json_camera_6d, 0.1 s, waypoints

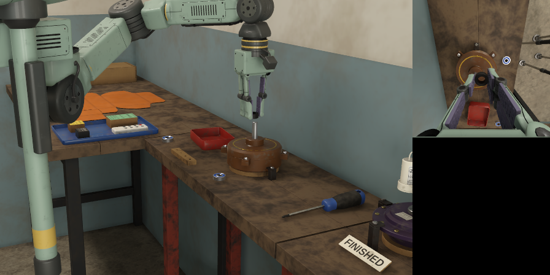R 116 -69 1359, 0 96 29, -90 13 -41, 25. Base. Camera 1282, 0 -96 -28
{"arm": {"position": [0.116, -0.069, 1.359], "rotation": [0.426, 0.259, -0.867, -0.905, 0.126, -0.407], "gripper": 0.025}, "base": [0.000, 0.000, 0.000]}

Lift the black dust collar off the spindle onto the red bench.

{"arm": {"position": [0.095, -0.033, 1.299], "rotation": [0.424, 0.257, -0.868, -0.906, 0.122, -0.406], "gripper": 0.000}, "base": [0.000, 0.000, 0.000]}
